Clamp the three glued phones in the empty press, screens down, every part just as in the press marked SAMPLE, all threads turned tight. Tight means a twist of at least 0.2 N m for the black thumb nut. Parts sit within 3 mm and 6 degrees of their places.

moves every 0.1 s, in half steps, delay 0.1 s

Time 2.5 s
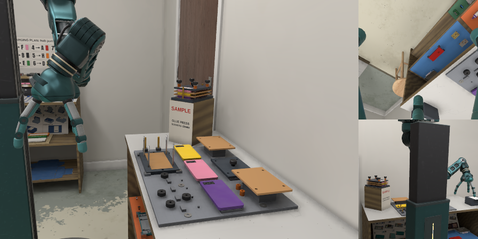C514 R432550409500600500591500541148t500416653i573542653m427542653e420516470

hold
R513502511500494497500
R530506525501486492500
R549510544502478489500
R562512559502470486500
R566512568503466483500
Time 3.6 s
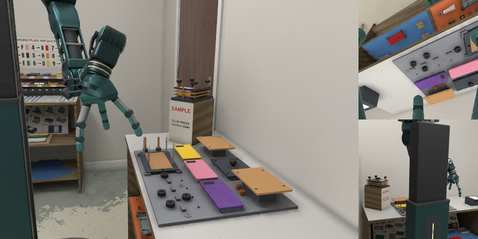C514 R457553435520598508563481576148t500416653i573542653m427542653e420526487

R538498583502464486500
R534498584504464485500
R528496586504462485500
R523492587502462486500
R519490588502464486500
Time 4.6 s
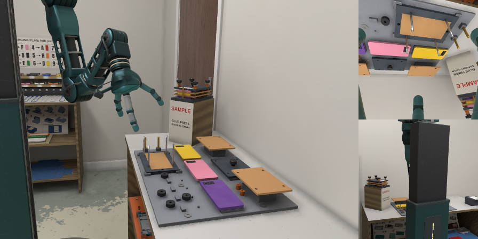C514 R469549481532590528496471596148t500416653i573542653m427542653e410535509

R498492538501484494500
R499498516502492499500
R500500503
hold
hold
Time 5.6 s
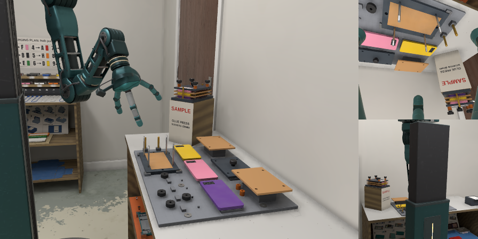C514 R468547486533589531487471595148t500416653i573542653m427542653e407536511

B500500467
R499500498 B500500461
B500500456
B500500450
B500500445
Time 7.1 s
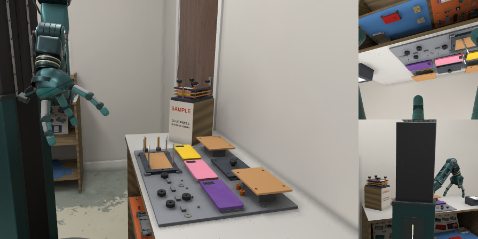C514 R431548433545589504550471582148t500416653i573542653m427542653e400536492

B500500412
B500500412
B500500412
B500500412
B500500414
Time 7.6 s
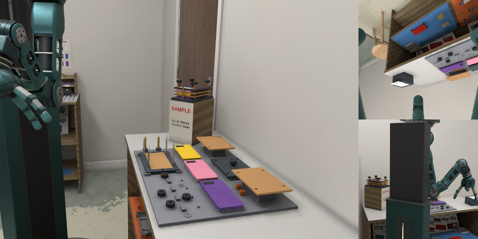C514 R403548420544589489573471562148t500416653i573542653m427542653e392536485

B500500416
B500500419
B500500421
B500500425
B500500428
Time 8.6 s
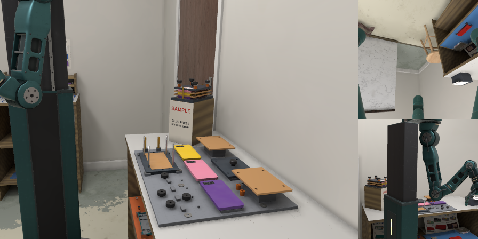C514 R352548418533589468594471516148t500416653i573542653m427542653e376536481

B500500458
B500500464
B500500471
B500500477
B500500483
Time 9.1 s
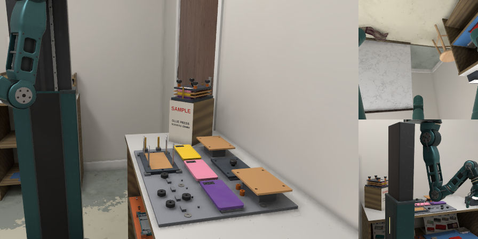C514 R339548422528589464596471503148t500416653i573542653m427542653e371536481

R503500500500498500500 B500500489
B501500496
B508500500
B520500501
B533500501
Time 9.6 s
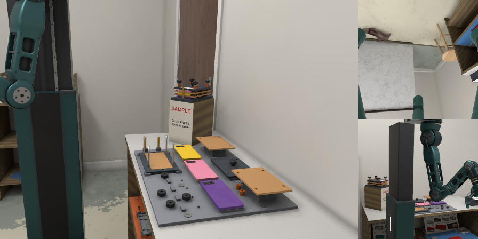C514 R337547422527589463596471501148t500416653i573542653m427542653e370536480

B544500500
B554500500
B561500500
R500500497 B564500500
B564500500
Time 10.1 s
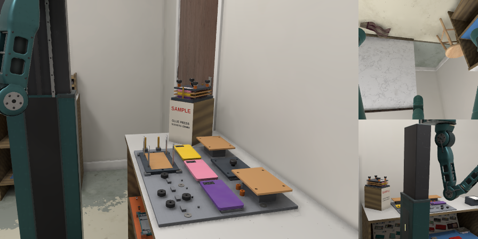C514 R345548396527589463596471501148t500416653i573542653m427542653e377536457

B562500500
B556500500
B548500500
B537500500
B524500500
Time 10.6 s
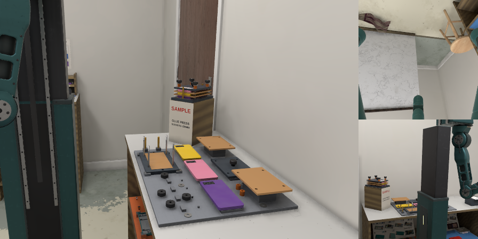C514 R353548367527589464596471501148t500416653i573542653m427542653e385536427

B510500500
B502500504
B499500512
B499500522
B500500531
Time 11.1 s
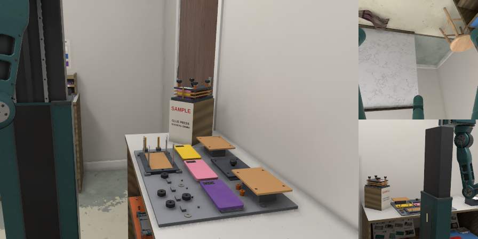C514 R355547363528589464596471503148t500416653i573542653m427542653e387536421

R504502495 B500500539
B500500547
B500500555
B500500562
B500500568
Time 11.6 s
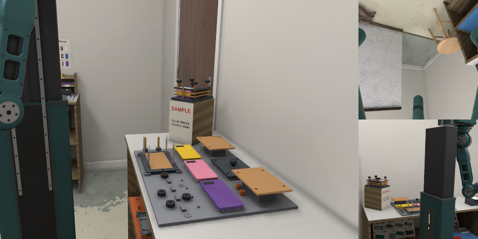C514 R371548358534589469594471519148t500416653i573542653m427542653e392536421

R502500499 B500500572
B500500577
B500500580
B500500583
B500500584
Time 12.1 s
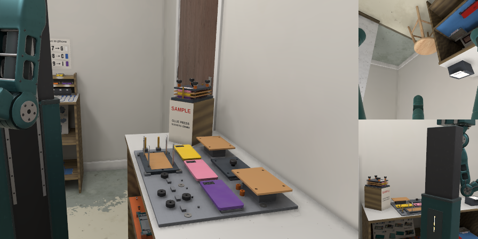C514 R398548356541589480585471544148t500416653i573542653m427542653e400536422

B500500585
B500500584
B500500582
B500500580
B500500576
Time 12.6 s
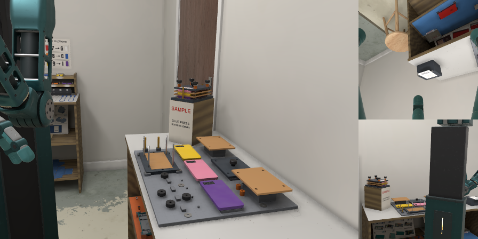C514 R427548362545589493568471567148t500416653i573542653m427542653e409536426

B500500571
B500500565
B500500559
B500500551
B500500543
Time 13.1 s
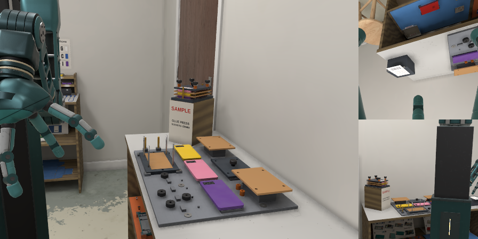C514 R448548374545589504550471582148t500416653i573542653m427542653e415536431

B500500535
B500500526
B500500517
R499500498 B500500508
hold
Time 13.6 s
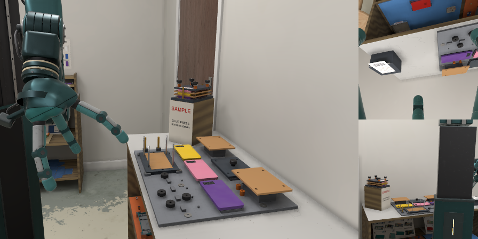C514 R456548380545589508541471587148t500416653i573542653m427542653e418536434

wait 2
Rt500499499i498499500m498501499 B500500500
Rt500513504i486492505
Rt500520506m498501499
Rt500520506i486492504
Rt500521504i486492503
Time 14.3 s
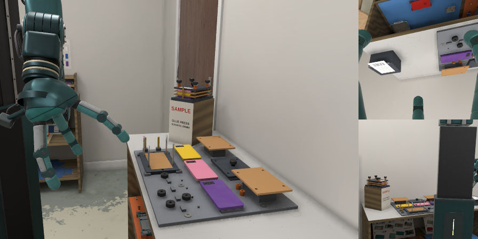C514 R456548380545589509541471587138t500426656i563537656m426543652e418536434

Rt500521503i486492502
Rt500518501i486492501
Rt500512500i486492501
Rt500507499i486492500
Rt500506499i487493499
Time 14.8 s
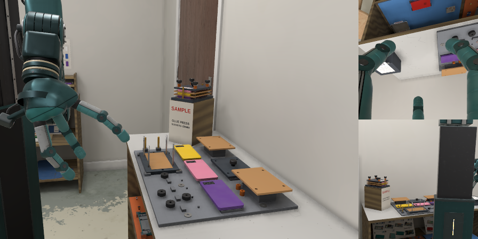C514 R456548380545589509541471587104t500456660i543525659m425543652e418536434

Rt500506498
Rt500506498i494496498
R503500500502502499500t500507497i495497498
R517502507506508491500t500507497i496498498
R534502513509516481500t500507496i496498498
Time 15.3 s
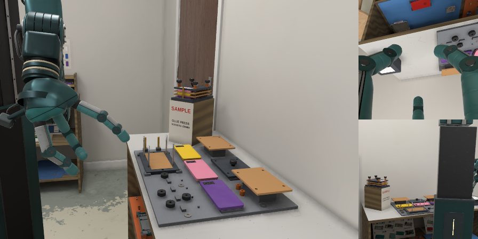C514 R456548380545589509541471586086t500465657i529517657m425543652e418536434

R543504516512522476500t500507497i496498498
R545502517514524475500t500504498i496498498
R546502519516524474500t500502499i496498498
R546504519517524475500i497498498
R546504519518526477500
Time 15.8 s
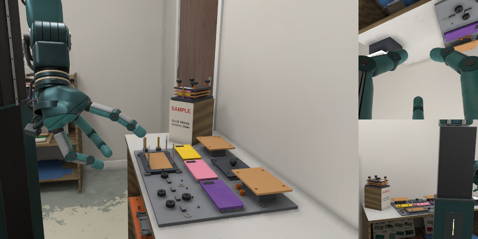C514 R467548384564577508548453574076t500474653i524514654m425543652e417537438

R546504519519526479500
R546502519519526479500
R543502518520526480500
R541502519522526482500
R544502520524524482500
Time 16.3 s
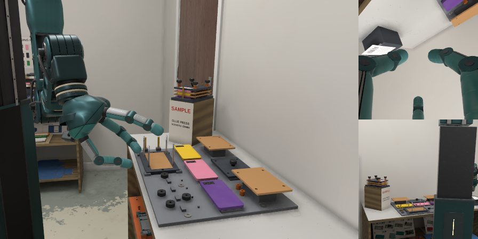C514 R479548388578562502552432551075t500475653i522513653m425543652e415538443

R542504521524526485500
R541504519524526485500
R540504521525526487500
R540504521526526488500
R540502521526526491500
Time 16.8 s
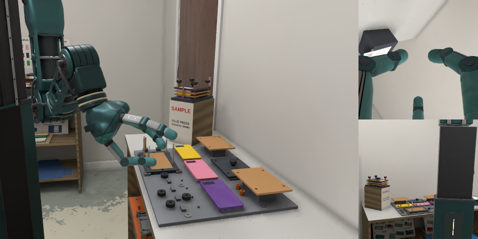C514 R491549393586551495550417522075t500475653i522513653m425543652e414538445

R540504521526526491500
R540504521527526493500
R538504522525526494500
R538504522526526496500
R536506523528526497500
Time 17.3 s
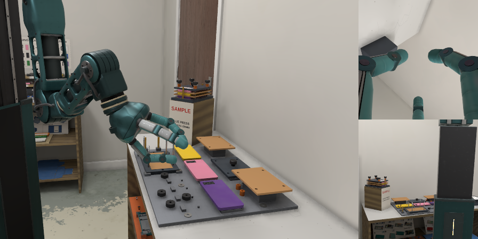C514 R501550399587547485546412490075t500475653i522513653m425543652e416538445

R536506523527526500500
R536506523527526500500
R536506523528526502500
R535506524528526502500
R533506525528526504500
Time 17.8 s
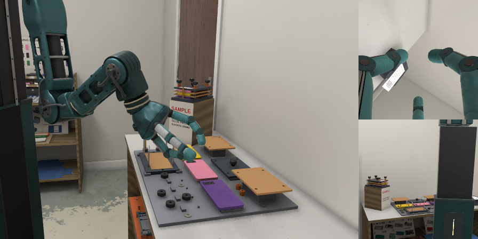C514 R511552404583551476539418458075t500475653i522513653m425543652e421537443

R533506525526526506500
R533506525527526507500
R532506527527526507500
R532508527527524510500
R532506527525524511500
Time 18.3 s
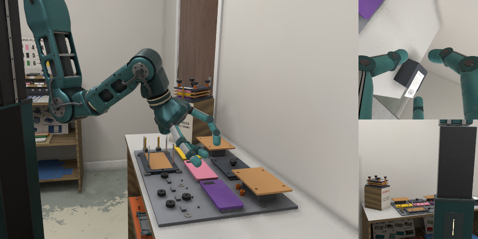C514 R520554411573562471529434431075t500475653i522513653m425543652e429536441

R529506526525524511500
R530506528525524514500
R528506529525524514500
R528506529525526517500
R527508530525524517500
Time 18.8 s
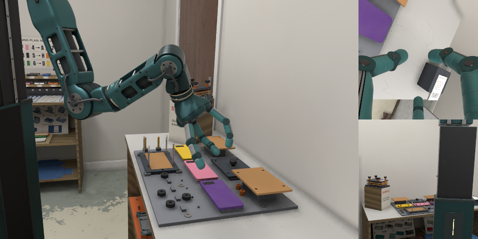C514 R527556418558576472517454413075t500475653i522513653m425543652e440532439

R527506527525524517500
R526506528523524518500
R526504528521524519500
R525504531522522521500
R523504532522522521500
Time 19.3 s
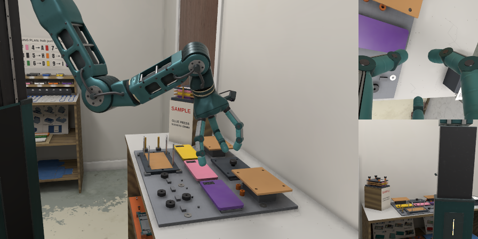C514 R534558426539590478501476403075t500475653i522513653m425543652e453526438

R522506531521522522500
R522504531519522523500
R522502531518522524500
R522502531518522524500
R521504529518520524500
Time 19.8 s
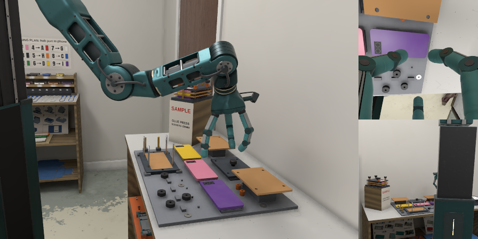C514 R539560435515598490484492402075t500475653i522513653m425543652e465518437

R519502526517516520500
R511500515508510511500
R504500505502504503500
hold
hold
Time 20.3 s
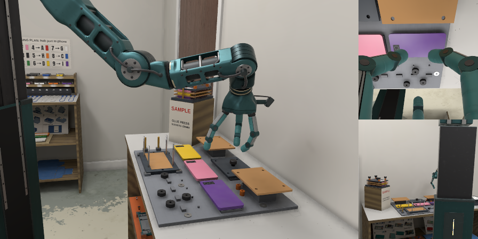C514 R543560440500600499473499404075t500475653i522513653m425543652e474510437

R499500498
R499508498e499510498
R500524500e500524500
R500540500e500538500
R500550500e500544500
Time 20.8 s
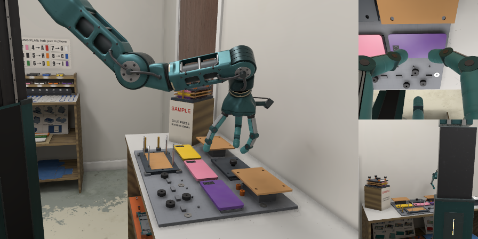C514 R543563440500600499473499404075t500475653i522513653m425543652e473512436

R500554500e500544500
R500548500e500542500
R500540500e500542500
R500540500e500542500
R500540500e500542500
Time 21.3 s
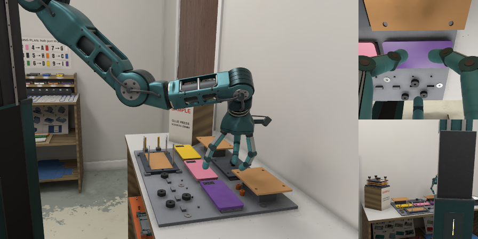C514 R543575440500600499473499404075t500475653i522513653m425543652e473523437

R500540500e500542500
R500536500e500542500
R500528500e502540499
hold
hold
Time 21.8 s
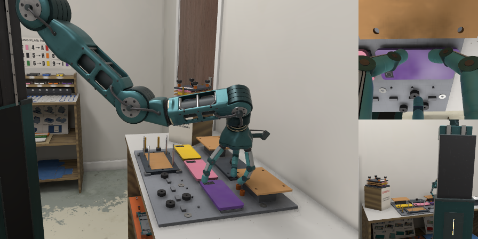C514 R543585440500600499473499404075t500475653i522513653m425543652e473535437

hold
hold
hold
R498524501503498500500
R497546502
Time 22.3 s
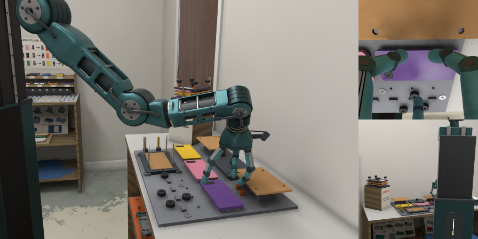C514 R543586440500600500473500404075t500475653i522513653m425543652e473535436

R497550502
R498540501
R497526500
R493514497
hold
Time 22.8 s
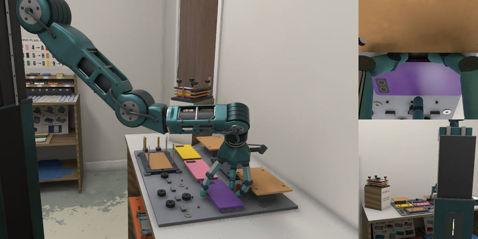C514 R542596440500600501474501403075t500475653i522513653m425543652e473536436

R497502500
hold
Rt500500499
Rm501499500
Rm508495503
Rm509495503
Rm509495503
Rm509495503
